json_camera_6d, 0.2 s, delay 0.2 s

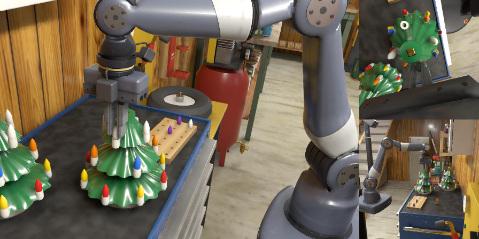R -125 19 680, -9 89 46, 94 23 -25, 12. Base. Camera 529, 9 -88 -46
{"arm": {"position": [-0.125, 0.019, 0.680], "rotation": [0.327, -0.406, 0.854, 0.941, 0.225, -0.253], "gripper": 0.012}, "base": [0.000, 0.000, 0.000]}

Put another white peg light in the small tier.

{"arm": {"position": [-0.126, 0.029, 0.684], "rotation": [0.327, -0.407, 0.853, 0.941, 0.222, -0.254], "gripper": 0.007}, "base": [0.000, 0.000, 0.000]}
